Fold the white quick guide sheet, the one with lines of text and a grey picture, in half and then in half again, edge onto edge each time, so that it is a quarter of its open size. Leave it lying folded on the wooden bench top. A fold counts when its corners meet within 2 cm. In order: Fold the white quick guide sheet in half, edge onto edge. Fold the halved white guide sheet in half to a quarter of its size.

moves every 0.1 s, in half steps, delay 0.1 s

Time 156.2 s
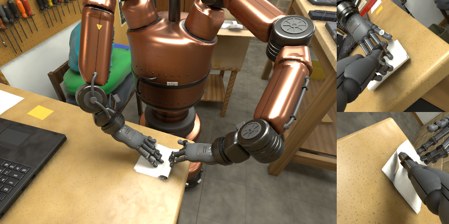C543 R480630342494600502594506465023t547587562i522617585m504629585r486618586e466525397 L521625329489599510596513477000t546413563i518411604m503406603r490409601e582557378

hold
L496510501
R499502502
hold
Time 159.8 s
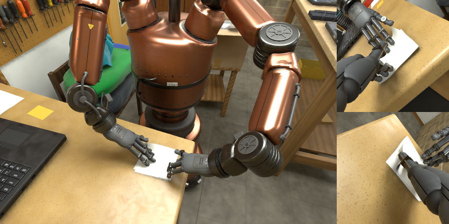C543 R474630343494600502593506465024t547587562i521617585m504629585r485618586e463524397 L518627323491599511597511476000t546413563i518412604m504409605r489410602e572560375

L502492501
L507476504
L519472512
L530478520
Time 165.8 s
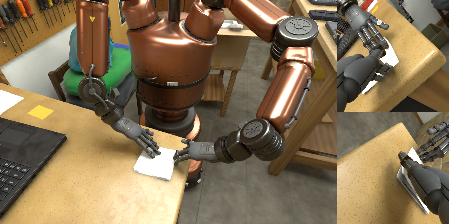C543 R476630350492600497593507465024t547587562i521618584m504630584r485618585e461518399 L523627333491599511596512477000t546413563i518412605m504406604r489410602e586557380

R476500509
R491498503
R498484501
R498466499 L502502501
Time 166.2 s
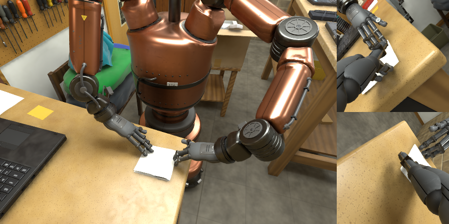C543 R472628351492600498593507465023t547587562i521617586m504629585r485618586e459517400 L523627333491599511596512476000t546413563i518412605m504406604r489410602e586557380

R492452500502500499500 L502486501
R485448500504500499500 L504468499
R481450500507500498500 L511450497
R477458501507500498500 L520446496
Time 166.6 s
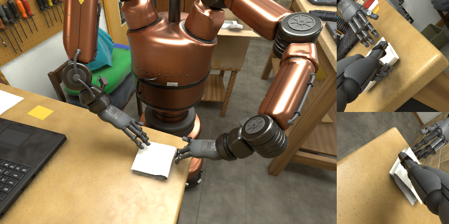C543 R469618351493600501593507465023t547587562i521617586m504629585r485618586e460510403 L525621332492599511597511477000t546413563i518412605m503410605r489410602e588553380

R483476501 L516464496
R494492500502500499500
hold
hold
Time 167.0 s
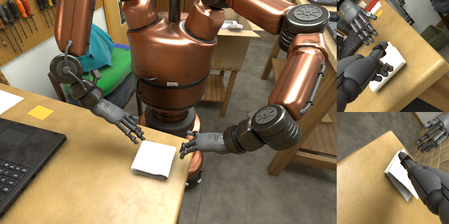C543 R467615351493600503594507465023t547587562i521617586m504629585r485618586e459509403 L527617332492599511597510477000t546413563i518412605m503410605r489410602e589550381

R511516497498500501500 L497516497e491518495
R519532493496500501500 L494534494e485530495
R517538491496500501500 L490540493e481530494
R515540492 L485536493
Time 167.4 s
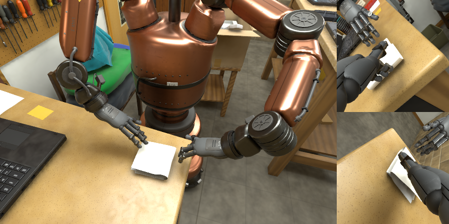C543 R470620350493600501593507465023t547587562i521617586m504629585r485618586e460512401 L525622330492599511597511477000t546413563i518412605m503410605r489410602e586555380

R509538497 L486526498
R504534499 L489516501
R502530501 L493508502
R502524501
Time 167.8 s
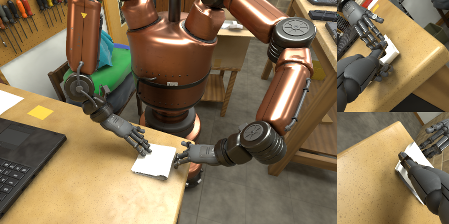C543 R471628349493600500593507465023t547587562i521617586m504629585r485618586e460519399 L523627330492599511597511477000t546413563i518412605m503410605r489410602e584557379

R506514500
R511504497
R523502494499500502500
R530502492
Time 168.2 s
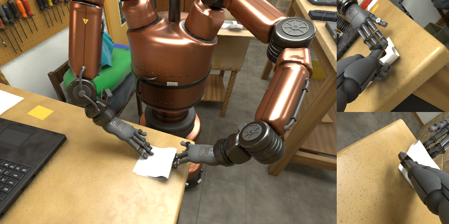C543 R474630348493600500593506465024t547587562i521617585m504629585r486618586e461520398 L523627330492599511597510477000t546413563i518412605m503410605r489410602e584557379

R533502494
R531502493
R522502496
hold
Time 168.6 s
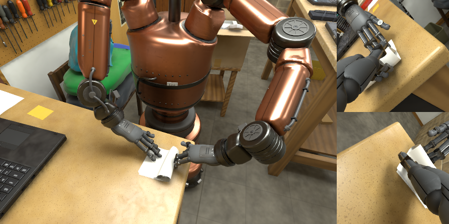C543 R480630347494600499593506465023t547587562i521617586m504629585r486618586e464521398 L523627330492599511597511477000t546413563i517412605m503412605r489410602e584557379

hold
hold
R507502498501496502500
R512502493501494502500
R517502491501494502500
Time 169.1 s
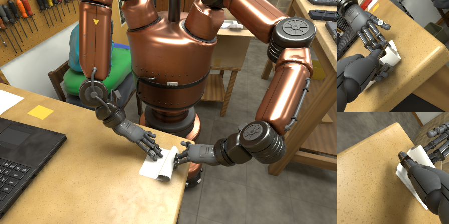C543 R480630346494600499594506466023t547587562i521617586m504629585r486618586e465521398 L523627330492599511597511477000t546413563i517412605m503412605r489410602e584557379

R519502491501494502500
R519502491501494502500
R515502492501494502500
R509502497
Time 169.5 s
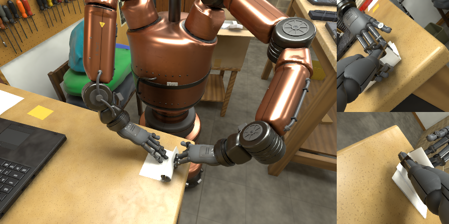C543 R484629344494600499595506470023t547587562i522617585m503629585r486618586e468523397 L523627330492599511597511477000t546413563i517412605m503412605r489410602e584557379

hold
hold
L502482501
L505462504
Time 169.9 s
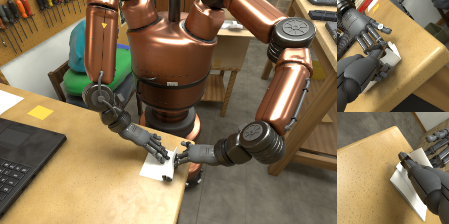C543 R484629344494600499596506471023t547587562i522617586m504628585r486618586e468523397 L523626330492599511597511477000t546413563i518413605m503412606r489410602e584556379

L503452509
L500454515
L488474519
L481496519
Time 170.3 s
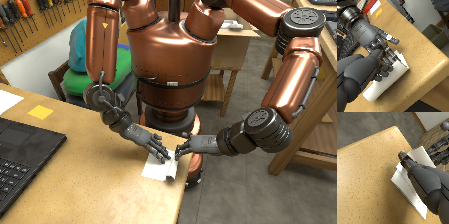C543 R485630344494600499596506471024t547587562i521617585m504630584r486618586e468524397 L523617333492599511597510477000t546413563i518412605m503411605r489410602e588550380

L486514512
L497522503
R502502501 L511518497
L527512494
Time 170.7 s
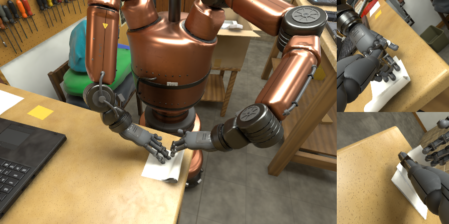C543 R485630344493600499596506471024t547587562i521617585m504630584r485618586e468524397 L521620335492599511597510477000t546413563i518412605m503410605r489410602e588552380

R504502501 L532514491
R506502500 L530518490
R509500499 L525522493
R509496499 L518524495
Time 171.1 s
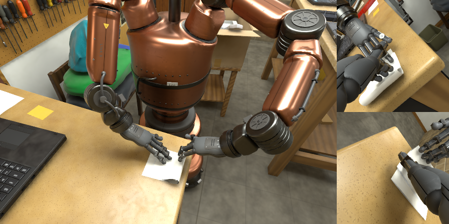C543 R486630344494600499596506471024t547587562i521617585m504630584r486618586e469524397 L527623333492599511597511477000t546413563i518412605m503410605r489410602e589554381

R504486499 L511522497
R502478501 L504520499
R499484502
L499508502
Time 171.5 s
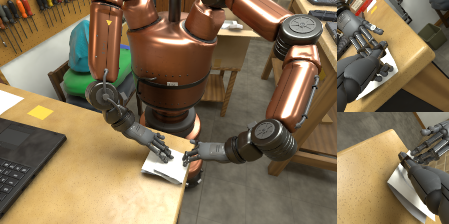C543 R487627343493600499596507471023t547587562i521617586m504629585r486618586e470521398 L529627332491599511597511477000t546413563i518412605m503409604r489410602e588556381

hold
hold
R503488484
R506476466502500499500
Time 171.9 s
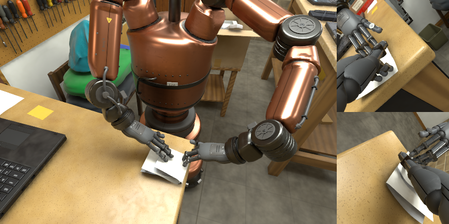C543 R487626343493600500596507471023t547587562i521616586m504629585r486618586e471521398 L529627332490599511597512477000t546413563i518412604m503409604r489410602e588557381

R506478452
R508486446504500499500
R515500452
R519516464
